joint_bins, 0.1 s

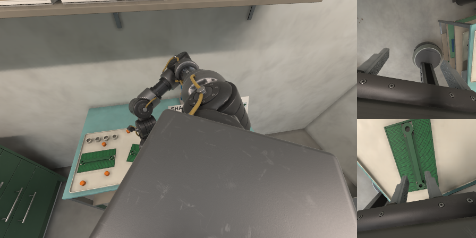R joints 56 61 -92 125 -64 -37 132, 347 -346 83, 14 3 -99, 23 -97 0, 35. L joints 125 38 -126 101 -73 24 148, 529 332 391, 0 0 -100, 0 -100 0, 110. Torso joints 928. Base. Head -70 51. Camera 76 -71 758, 22 -59 -78, -94 -34 0

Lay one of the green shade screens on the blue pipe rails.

122 126 128 120 137 126 118 80 128 128 128 128 128 128 128 255 128 128 128 128 128 128
